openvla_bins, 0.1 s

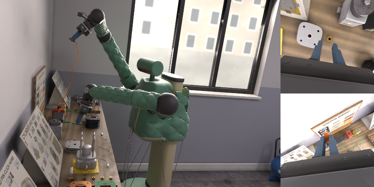R -415 -335 1619, -76 62 20, 8 -21 97, 11. L -379 172 1598, -42 90 14, -21 -25 95, 28. Camera 715, 12 -97 -23

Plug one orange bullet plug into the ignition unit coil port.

138 130 126 128 128 128 1 128 128 128 128 128 128 66
